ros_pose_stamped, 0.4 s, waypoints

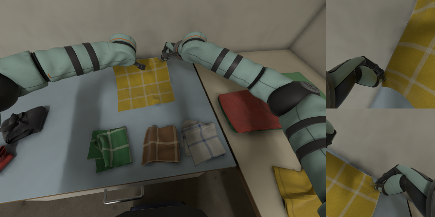R 742 -62 211, 24 35 -90, 96 6 27, 0, tips 14 40 103, 18 45 106, 3 39 103. L 731 141 211, 23 42 -88, -96 -5 -28, 0, tips 12 -42 102, 18 -45 105, 5 -46 105. Base. Head -5 38. Camera 227 -8 568, 57 -7 -82, -8 -100 2
right_pose: {position: {x: 0.7422, y: -0.0617, z: 0.2112}, orientation: {x: -0.651, y: -0.727, z: -0.216, w: 0.031}}
right_gripper: {position: 0.0000}
right_thumb: {thumb_x: 0.0138, thumb_y: 0.0398, thumb_z: 0.1031}
right_index: {index_x: 0.0182, index_y: 0.0447, index_z: 0.1059}
right_middle: {middle_x: 0.0030, middle_y: 0.0388, middle_z: 0.1030}
left_pose: {position: {x: 0.7314, y: 0.1412, z: 0.2113}, orientation: {x: -0.724, y: 0.644, z: 0.055, w: 0.239}}
left_gripper: {position: 0.0000}
left_thumb: {thumb_x: 0.0122, thumb_y: -0.0422, thumb_z: 0.1016}
left_index: {index_x: 0.0183, index_y: -0.0449, index_z: 0.1052}
left_middle: {middle_x: 0.0052, middle_y: -0.0458, middle_z: 0.1055}
base: {forward: 0.0000, left: 0.0000, turn_left: 0.000}
head: {pan: -0.087, tilt: 0.664}

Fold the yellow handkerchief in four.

right_pose: {position: {x: 0.7299, y: -0.0636, z: 0.2123}, orientation: {x: -0.653, y: -0.732, z: -0.193, w: 0.041}}
right_thumb: {thumb_x: 0.0173, thumb_y: 0.0662, thumb_z: 0.0869}
right_index: {index_x: 0.0154, index_y: 0.0214, index_z: 0.0932}
right_middle: {middle_x: 0.0041, middle_y: 0.0335, middle_z: 0.0994}
left_pose: {position: {x: 0.7118, y: 0.1396, z: 0.2178}, orientation: {x: -0.728, y: 0.648, z: 0.065, w: 0.216}}
left_thumb: {thumb_x: 0.0167, thumb_y: -0.0645, thumb_z: 0.0877}
left_index: {index_x: 0.0158, index_y: -0.0241, index_z: 0.0940}
left_middle: {middle_x: 0.0041, middle_y: -0.0359, middle_z: 0.0993}
base: {forward: -0.0001, left: -0.0001, turn_left: 0.000}
